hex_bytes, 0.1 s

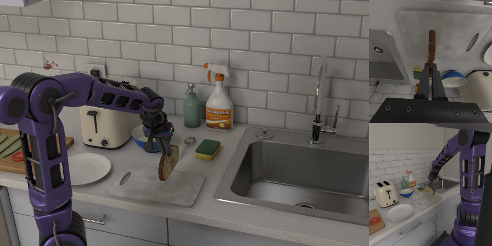R -75 745 1282, 15 89 44, -94 0 33, 5. Camera 1792, -1 45 89, 100 3 0

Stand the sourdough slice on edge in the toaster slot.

7618817A48137DF7FCE81
